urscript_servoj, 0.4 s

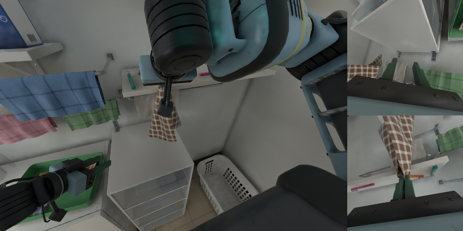R joints 139 31 -86 122 70 -100 95, 470 -116 1276, 80 -12 -60, 14 99 0, 3. L joints 87 63 -85 135 32 -41 51, 459 135 1018, 63 -56 -53, 66 75 0, 41. Torso joints 473. Base. Head -20 37. Camera 150 -30 1407, 75 -27 -60, -34 -94 0
servoj([2.4229, 0.5465, -1.5001, 2.1324, 1.2249, -1.7478, 1.6509]) # right
rq_move(249) # right
servoj([1.5106, 1.0998, -1.4819, 2.3558, 0.5672, -0.7085, 0.8854]) # left
rq_move(161) # left
set_torso([0.473])
set_base([0.000, 0.000, 0.0000])
set_head([-0.3497, 0.6497])

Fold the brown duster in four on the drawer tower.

servoj([2.4497, 0.5143, -1.5272, 2.1059, 1.2462, -1.7671, 1.6969]) # right
rq_move(255) # right
servoj([1.4572, 1.0367, -1.4470, 2.3784, 0.4456, -0.7878, 0.9804]) # left
